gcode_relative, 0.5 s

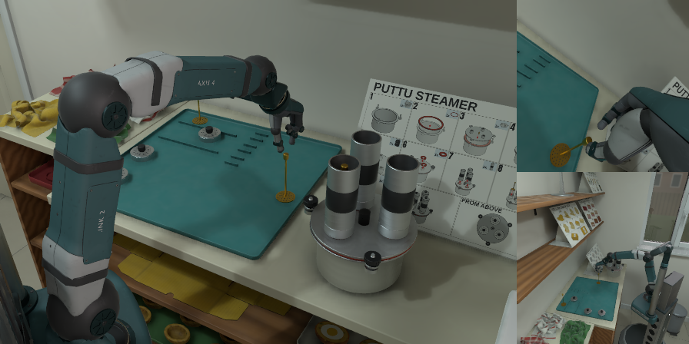R 564 238 156, 0 0 -100, 92 40 0, 14, tips 15 27 125, 15 67 126, 6 44 74. Base. Camera 60 -690 781, 35 75 -56, 90 -43 -2

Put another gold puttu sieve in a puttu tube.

G91 G1 X0.1 Y0.4 Z-25.7 A0.0 B0.0 C0.0 S13.9
